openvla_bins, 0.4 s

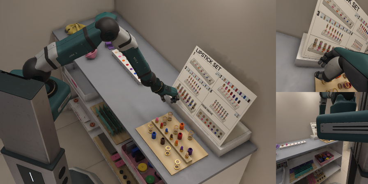R 158 42 1803, -2 56 83, 100 1 2, 25, tips 15 27 124, 24 67 125, 6 67 125. Base. Camera 1401, 1 -70 -71

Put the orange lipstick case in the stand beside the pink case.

163 176 85 137 159 158 66 128 128 128 128 128 128 128 128 128 128 128 128
